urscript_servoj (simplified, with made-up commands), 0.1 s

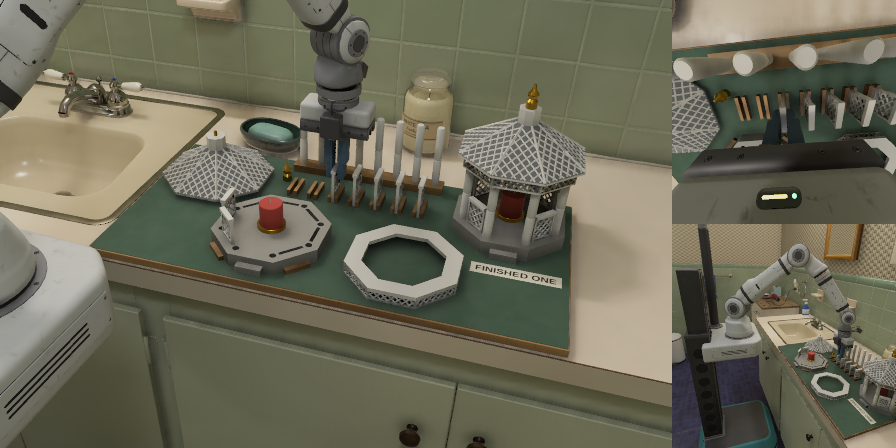R joints 26 45 97 0 38 -29, 570 -248 867, 0 0 -100, 4 -100 0, 8. Torso joints 534. Base. Camera -342 -560 1413, 78 27 -56, 34 -94 2
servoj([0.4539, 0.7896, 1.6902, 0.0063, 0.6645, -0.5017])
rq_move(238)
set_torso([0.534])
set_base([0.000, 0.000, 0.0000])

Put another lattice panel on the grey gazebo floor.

servoj([0.4539, 0.7824, 1.6907, 0.0063, 0.6709, -0.5019])
rq_move(240)
set_base([0.000, 0.000, -0.0002])
